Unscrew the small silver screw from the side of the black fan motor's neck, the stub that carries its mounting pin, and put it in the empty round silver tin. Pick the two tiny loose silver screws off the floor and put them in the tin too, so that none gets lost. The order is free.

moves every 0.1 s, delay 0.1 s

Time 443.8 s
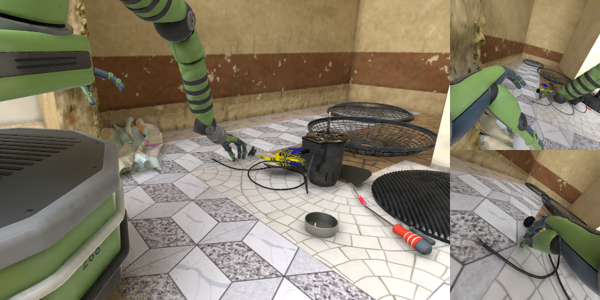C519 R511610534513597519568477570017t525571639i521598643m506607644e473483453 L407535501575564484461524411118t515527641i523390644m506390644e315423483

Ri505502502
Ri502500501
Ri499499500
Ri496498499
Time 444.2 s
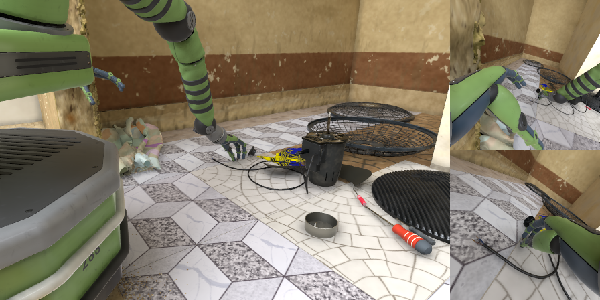C519 R511610534513597519568477570019t525570640i527602645m506607644e473483453 L407535501575564484461524411118t515527641i523390644m506390644e315423483

Ri494499498
Ri493500498
Ri494500497
Ri498499499
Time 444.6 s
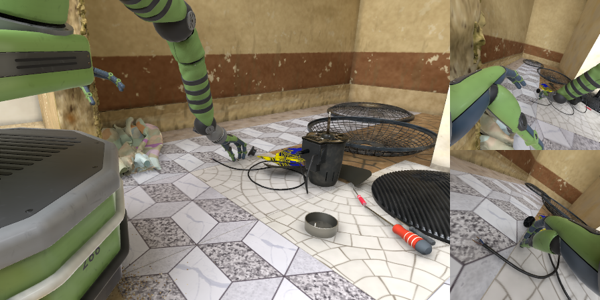C519 R511610534513597519568477570018t525571640i520601643m506607644e473483453 L407535501575564484461524411118t515527641i523390644m506390644e315423483

Ri503499501
Ri505499502
hold
hold
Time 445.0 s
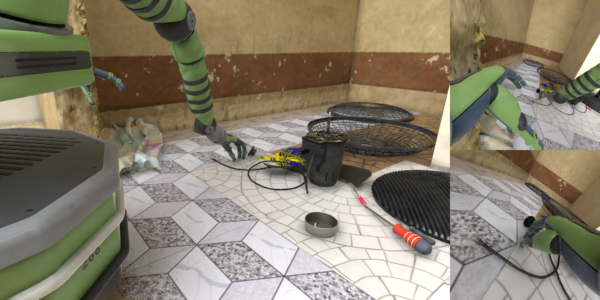C519 R511610534513597519568477570018t525571639i521600643m506607644e473483453 L407535501575564484461524411118t515527641i523390644m506390644e315423483

R500497500
R500496500
R500492499500499500500
R500489497499498501500
R500486495498497501500
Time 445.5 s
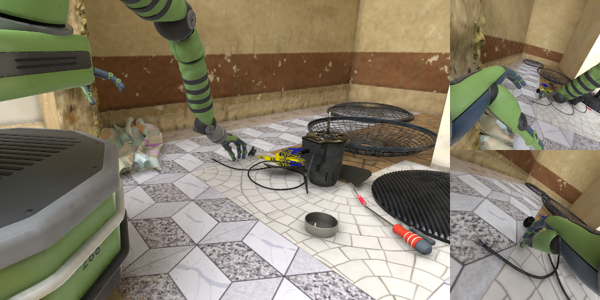C519 R511610534513597519568477570018t525571640i523599644m506607644e473482454 L407535501575564484461524411118t515527641i523390644m506390644e315423483

R500486494498496502500
R500488494498496502500
R500490494
R500493496499498501500
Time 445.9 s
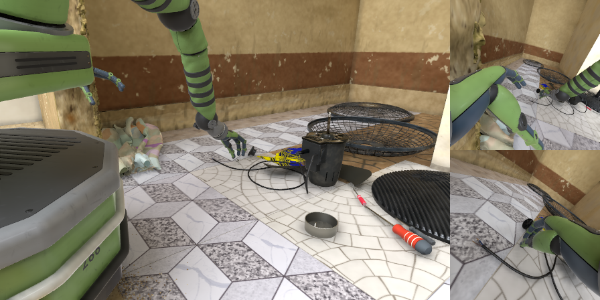C519 R511606532511598518566479572018t525570640i523599644m506607644e476476455 L407535501575564484461524411118t515527641i523390644m506390644e315423483

hold
hold
hold
hold
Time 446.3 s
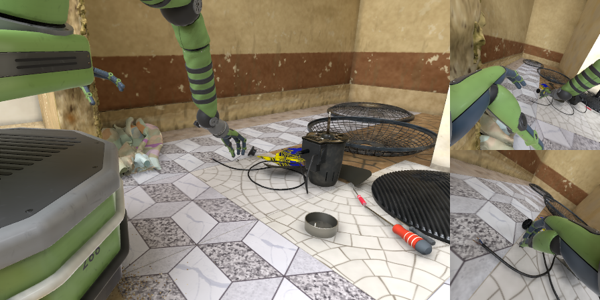C519 R511604531510598517565481574018t525571640i523599644m506607644e477473455 L407535501575564484461524411118t515527641i523390644m506390644e315423483

Ri500502500
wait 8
R500502498500498500500
R500506497500496500500
R501509497
R500510498t500501500
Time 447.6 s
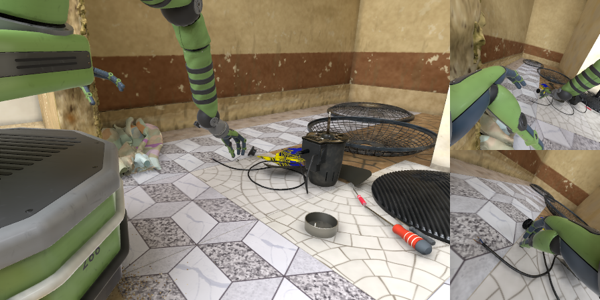C519 R511605531510598517564481575019t525571640i523601644m506607644e478474454 L407535501575564484461524411118t515527641i523390644m506390644e315423483

R500509499t500502499
R500508499
hold
R501503500t500501500
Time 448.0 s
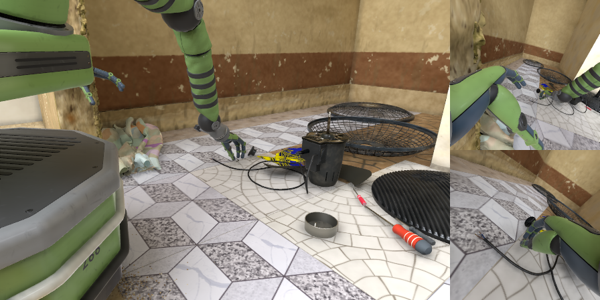C519 R511608531509598517562481576017t525573639i523601644m506607644e478477453 L407535501575564484461524411118t515527641i523390644m506390644e315423483

Rt500502500
R501501501
R501500501t500499500
R501500502t500497501
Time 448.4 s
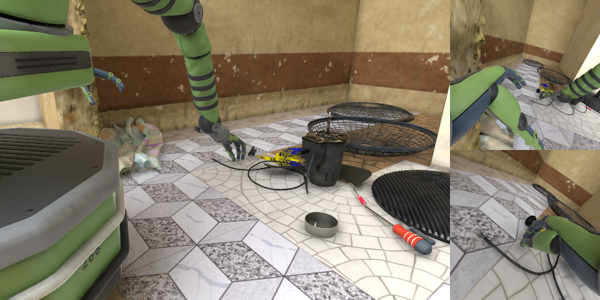C519 R511609531509598517562481576016t525574638i523601644m506607644e478478453 L407535501575564484461524411118t515527641i523390644m506390644e315423483

R501499502
R501499502t500500501
R502499502t500502500
R502499502t500503499i501500500
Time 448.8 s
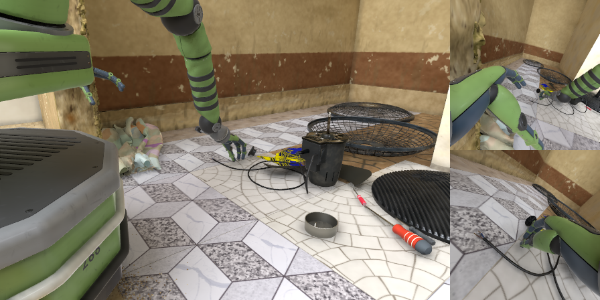C519 R512609531510598517562481576018t525571639i523601644m506607644e478479453 L407535501575564484461524411118t515527641i523390644m506390644e315423483

R502499502t500499500i501499500
R502499502
hold
R502500502t500502500i499500500
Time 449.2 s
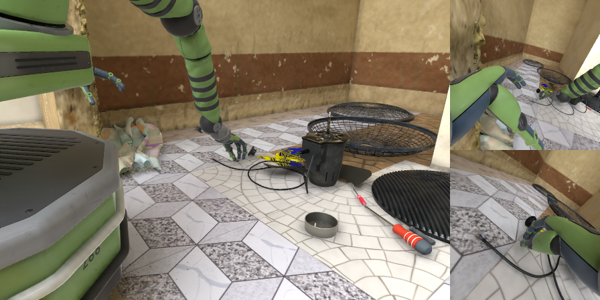C519 R512609532510598517562481576016t525573639i524601644m506607644e478480453 L407535501575564484461524411118t515527641i523390644m506390644e315423483

Rt500503499
R502500502
R502500502t500501500
R502500502t500498501
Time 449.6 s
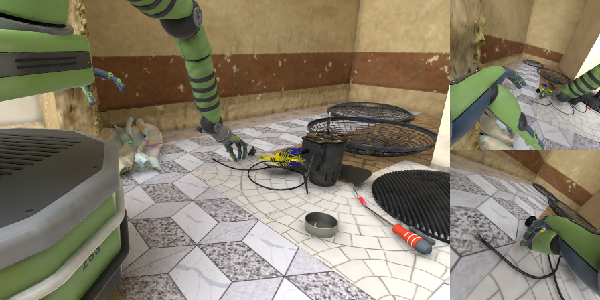C519 R513610533509598517562481576015t525574638i523601644m506607644e477481452 L407535501575564484461524411118t515527641i523390644m506390644e315423483

R501500502
R501500502
R501500502
R502499502
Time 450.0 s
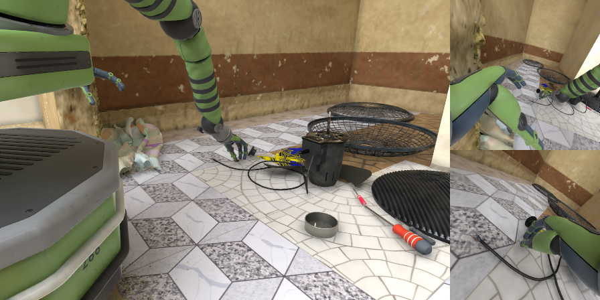C519 R513610533509598517562481576016t525573639i523601644m506607644e477482452 L407535501575564484461524411118t515527641i523390644m506390644e315423483

Rt500503498
R501499501t500505498
Rt500502499
hold
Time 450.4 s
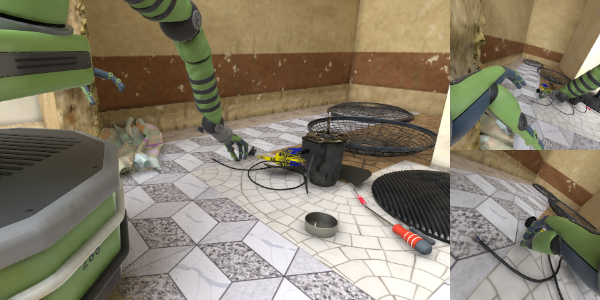C519 R514610534509598517562481576014t525575637i523601644m506607644e477483452 L407535501575564484461524411118t515527641i523390644m506390644e315423483

Rt500498501
Rt500498501
hold
hold
R500497500
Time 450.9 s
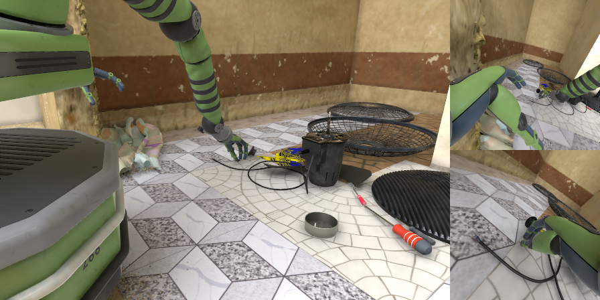C519 R514610534509598517562481576015t525574638i523601644m506607644e477483452 L407535501575564484461524411118t515527641i523390644m506390644e315423483

R500494499
R500490496500498500500
R500486493500497500500
R500484488499494501500
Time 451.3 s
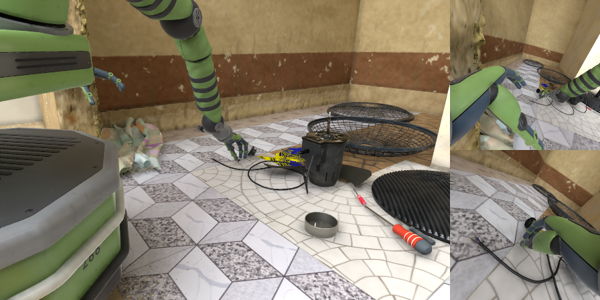C519 R514609534509598517561481576015t525574638i523601644m506607644e477481452 L407535501575564484461524411118t515527641i523390644m506390644e315423483

R500482485499493501500
R500485485499492501500
R499488487499493501500
hold
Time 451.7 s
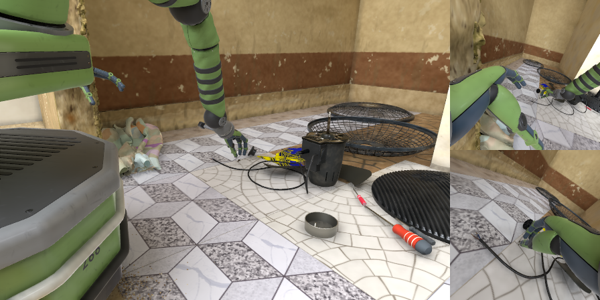C519 R514604529508598517556482581015t525574638i523601644m506607644e483473452 L407535501575564484461524411118t515527641i523390644m506390644e315423483

R499495496
hold
hold
hold
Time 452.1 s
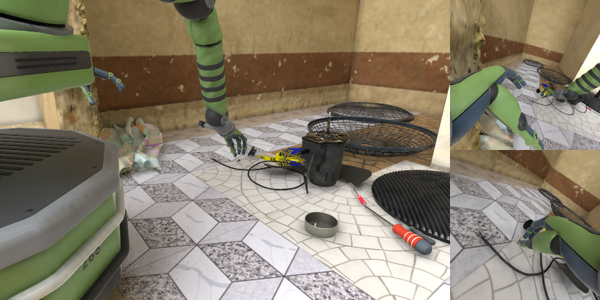C519 R513603528507598517554482583015t525574638i523601644m506607644e486470452 L407535501575564484461524411118t515527641i523390644m506390644e315423483

hold
Ri500507500m500503499
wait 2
Rm500501500
hold
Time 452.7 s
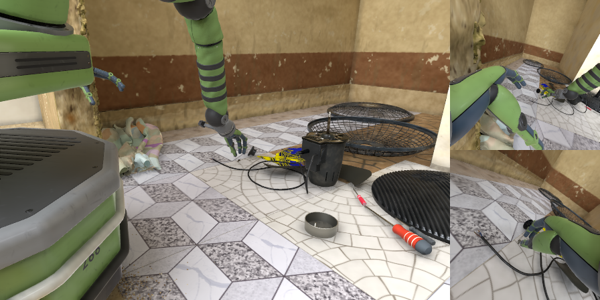C519 R513603528507598517554482583020t525574638i523607644m506611643e486470451 L407535501575564484461524411118t515527641i523390644m506390644e315423483

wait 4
R498503501500502500500
R496507502500504500500
R495511502
R496512502
R497512501
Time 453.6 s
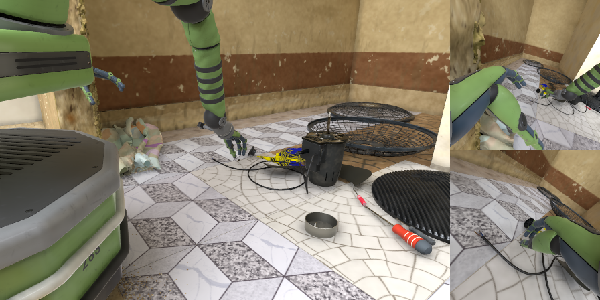C519 R513605528507598516556483581020t525574638i523607644m506611643e484472452 L407535501575564484461524411118t515527641i523390644m506390644e315423483

R499510501
R500507500
R500504500
R500502500
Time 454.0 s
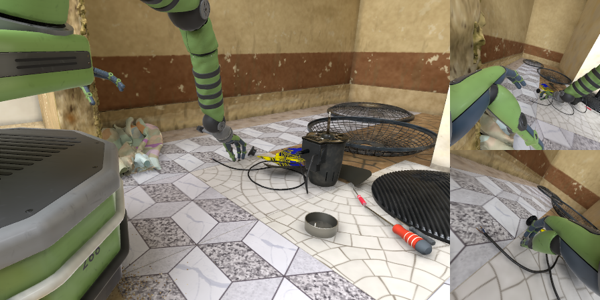C519 R512609529507598516557483581020t525574638i523607644m506611643e482476452 L407535501575564484461524411118t515527641i523390644m506390644e315423483

R500501500
R501500501
hold
R501499502
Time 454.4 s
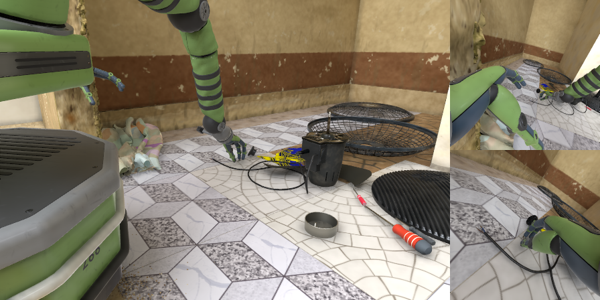C519 R512609529507598516557482581020t525574638i523608644m506611643e482477451 L407535501575564484461524411118t515527641i523390644m506390644e315423483

R501499501
R501499501
hold
Ri500499500
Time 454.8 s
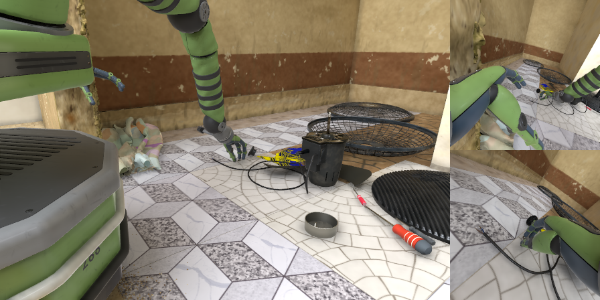C519 R512609529507598516557483581020t525574638i523608644m506611643e482478451 L407535501575564484461524411118t515527641i523390644m506390644e315423483

hold
hold
Ri501500500
R500499501
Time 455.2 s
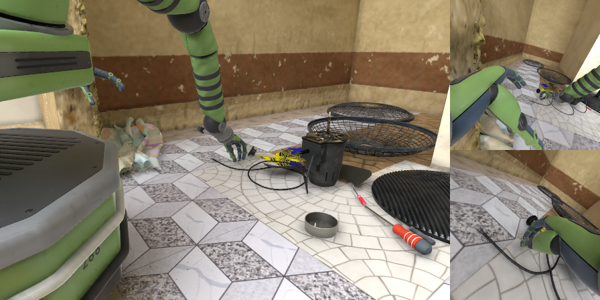C519 R513609529507598516557482581020t525574638i523607644m506611643e482478451 L407535501575564484461524411118t515527641i523390644m506390644e315423483

R501499502i501501500
R502499503i500501500
R503499504i499502500
R503499505i498501500
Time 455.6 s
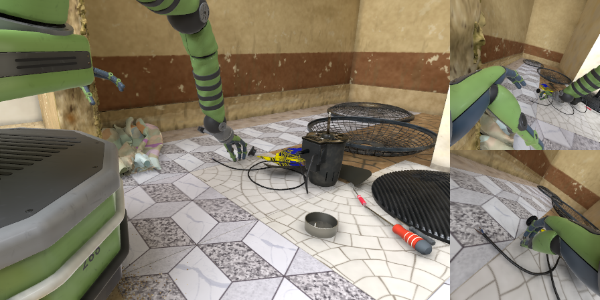C519 R513609530507598516557482581021t525574638i524608644m506611643e482478451 L407535501575564484461524411118t515527641i523390644m506390644e315423483

R503500504
R503500504i499499500
R502500503i501499500
R502501502i501499500
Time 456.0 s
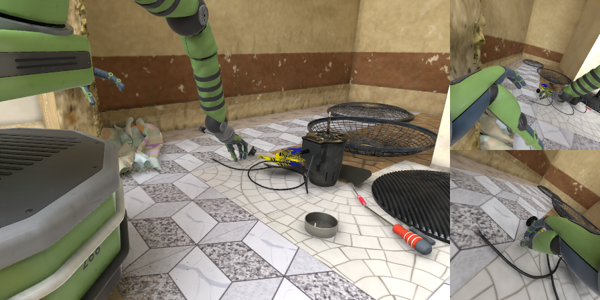C519 R514610531507598516557483581021t525574638i522608644m506611643e481479451 L407535501575564484461524411118t515527641i523390644m506390644e315423483

R501500502
R501500502
R501499501
hold
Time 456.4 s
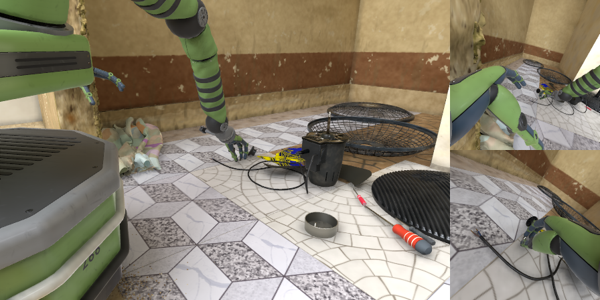C519 R514610532507598516557483581021t525574638i523608644m506611643e481481451 L407535501575564484461524411118t515527641i523390644m506390644e315423483

hold
hold
R500499501t500502499
R501499501
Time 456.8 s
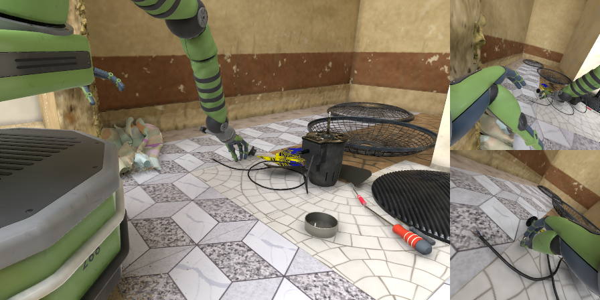C519 R514610532507598516557483581021t525574638i523608644m506611643e481481451 L407535501575564484461524411118t515527641i523390644m506390644e315423483

R501499502
R502498503501500500500
R504499505503500498500t500501499
R506500507506500496500
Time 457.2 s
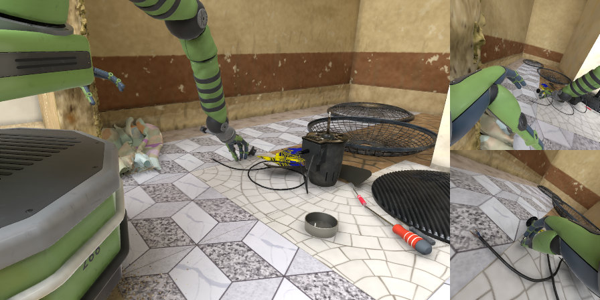C519 R515610533507598516557482581019t525575638i523608644m506611643e481481451 L407535501575564484461524411118t515527641i523390644m506390644e315423483

R506501507506500496500
R505501505t500501500
R504499504
R502499503
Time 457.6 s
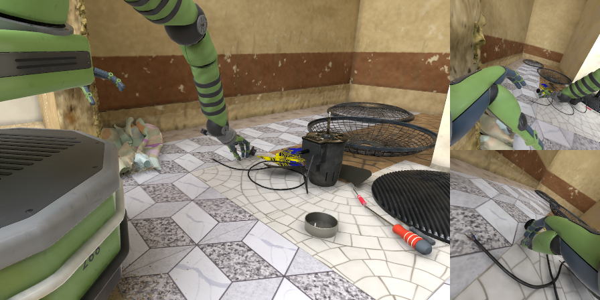C519 R517611535511597521556476580018t525576637i523608644m506611643e481485449 L407535501575564484461524411118t515527641i523390644m506390644e315423483

Rt500499500
hold
Rt500499500
Rt500501500
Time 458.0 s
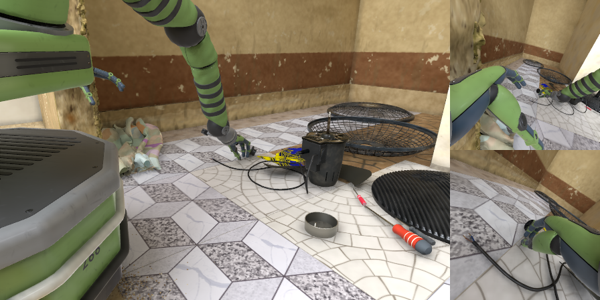C519 R517610536511597522556476579018t525576637i523608644m506611643e481486449 L407535501575564484461524411118t515527641i523390644m506390644e315423483

Rt500501500
hold
Rt500499500
Rt500499501
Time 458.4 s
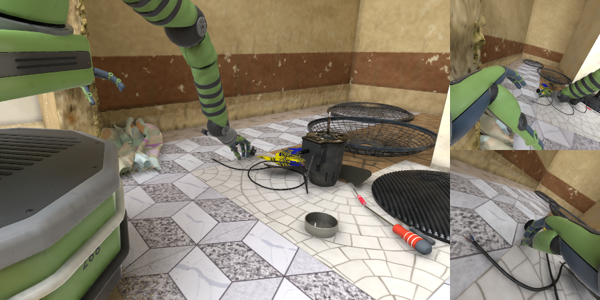C519 R517610536511597522556476579017t525577637i523608644m506611643e481486449 L407535501575564484461524411118t515527641i523390644m506390644e315423483

hold
Rt500501500
Rt500501500
hold
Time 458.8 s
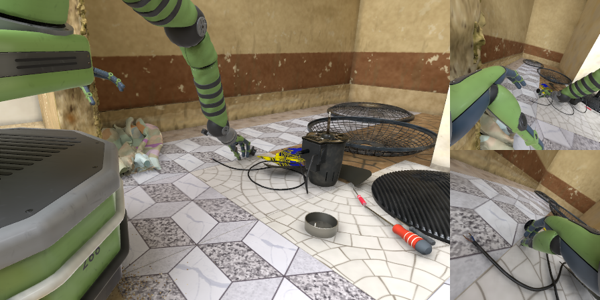C519 R517610536511597522556476579018t525576637i523608644m506611643e481486449 L407535501575564484461524411118t515527641i523390644m506390644e315423483

R500498499t500499501
R499499498
Rt501500500
R499500498
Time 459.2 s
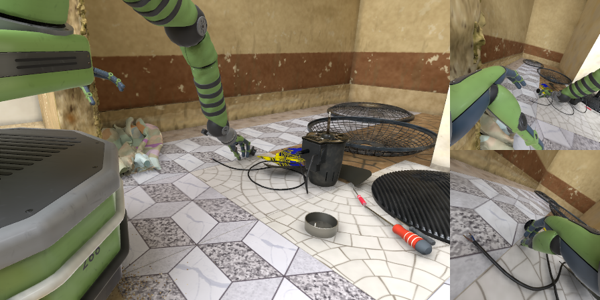C519 R517611535511597522556476579019t525575638i523608644m506611643e481486449 L407535501575564484461524411118t515527641i523390644m506390644e315423483

hold
hold
Rt499500500
hold
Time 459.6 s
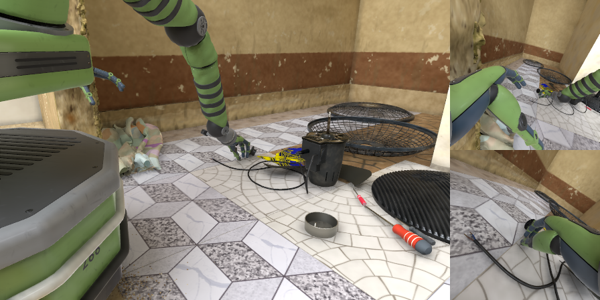C519 R517611535511597522556476579018t526576637i523608644m506611643e481486449 L407535501575564484461524411118t515527641i523390644m506390644e315423483

R500499500
hold
hold
hold
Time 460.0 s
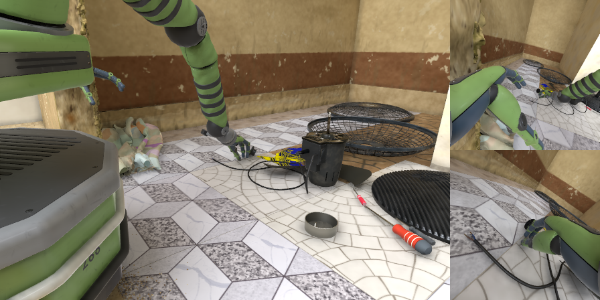C519 R517611535511597522556476579018t525576637i523608644m506611643e481486449 L407535501575564484461524411118t515527641i523390644m506390644e315423483

hold
R500496499t500497501
R499494499
R500488500499501501500
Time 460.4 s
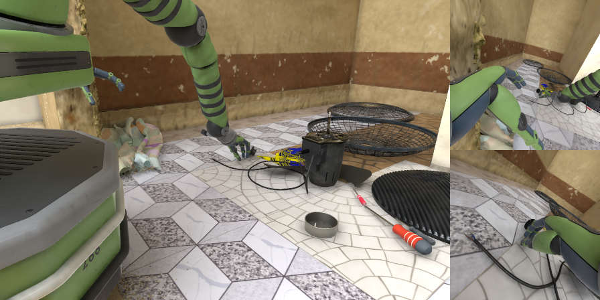C519 R517611535511597522556476579019t525575638i523608644m506611643e481486449 L407535501575564484461524411118t515527641i523390644m506390644e315423483

R501484502497503503500t500501500
R505481507494505507500
R508482510492507511500t500501500
R509484511492507511500t500498501
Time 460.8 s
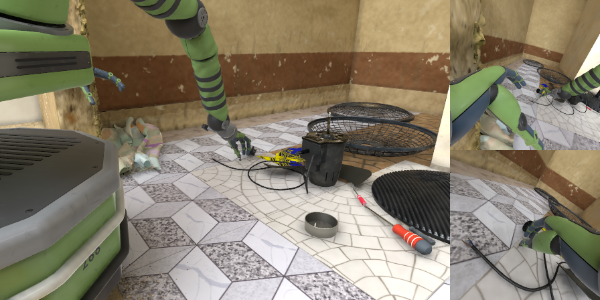C519 R517607536508598518559481578019t525575638i523608644m506611643e481481451 L407535501575564484461524411118t515527641i523390644m506390644e315423483

R505486512494506510500t500497501
R501490509
R499492507498502503500t500499500
R499496503t500502499
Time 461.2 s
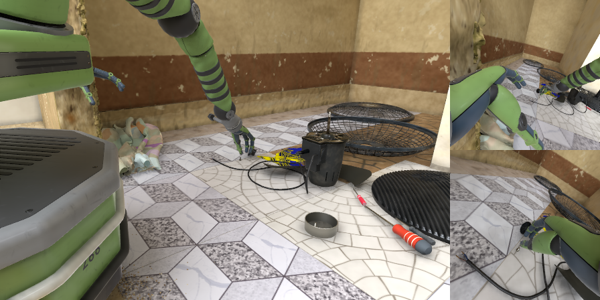C519 R519604538499599512565492575022t525573639i523608644m506611643e476480453 L407535501575564484461524411118t515527641i523390644m506390644e315423483

hold
hold
hold
hold
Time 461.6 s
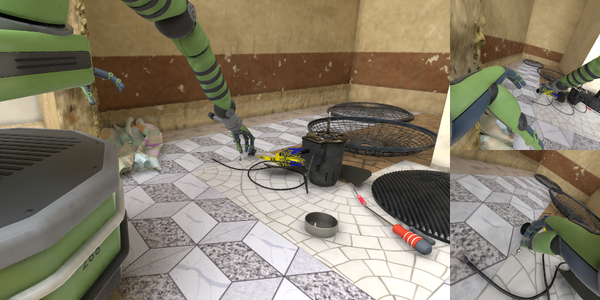C519 R519603539498599511566493575020t525574638i523608644m506611643e474481454 L407535501575564484461524411118t515527641i523390644m506390644e315423483

Rt500496502i500492500m500492500
Rt499488505i501481502m500481500
Ri500482501m500481500
Ri500485500m500483500
Rt500498501m500488500
